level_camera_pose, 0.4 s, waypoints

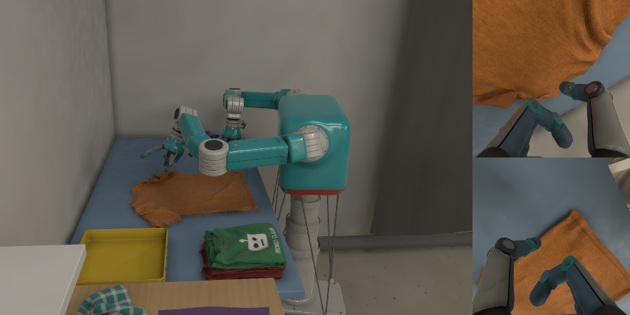R 0 681 1693, -6 100 -1, 20 0 -98, 40, tips 0 -26 123, -17 0 79, 0 27 123, -98 0 106. L -239 652 1458, -35 94 -2, 20 5 -98, 33, tips 0 23 123, -17 0 79, 0 -24 123, -98 0 106. Base. Camera 786, 2 38 92, 100 -4 0
R500670673494600499520500402040t500500500i500500500m500500500r500500500 L440663614465594498520505402033t500500500i500500500m500500500r500500500 B500500500

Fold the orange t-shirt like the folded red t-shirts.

R510680669498600500517501401040i500500501 L427677650448585492519502402033
